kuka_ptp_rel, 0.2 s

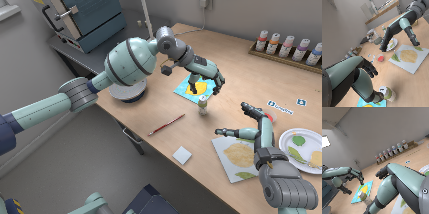R joints 24 36 -28 107 56 -36 63, 587 -98 904, 14 91 -40, 99 -15 1, 96, tips 15 -12 123, 21 106 124, 4 106 125, -13 107 122. L joints 60 16 -46 77 59 -75 -13, 646 30 895, 1 0 -100, -58 82 0, 50, tips 15 -14 124, 23 -79 126, 7 -80 125, -10 -41 66. Torso joints 357. Camera 296 -185 1354, 36 51 -78, 65 -74 -18

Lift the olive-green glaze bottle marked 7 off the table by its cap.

R: PTP_REL {A1 -0.01, A2 -0.02, A3 0.01, A4 0.05, A5 -0.08, A6 -0.03, A7 0.06}
L: PTP_REL {A1 -1.59, A2 0.56, A3 -0.15, A4 0.33, A5 -0.40, A6 1.24, A7 -0.60}
L: GRIP(44.6)
L: SET_thumb({thumb_x -0.2, thumb_y -3.6, thumb_z 0.0})
L: SET_index({index_x -0.1, index_y 3.0, index_z 0.2})
L: SET_middle({middle_x 0.0, middle_y 3.2, middle_z 0.0})
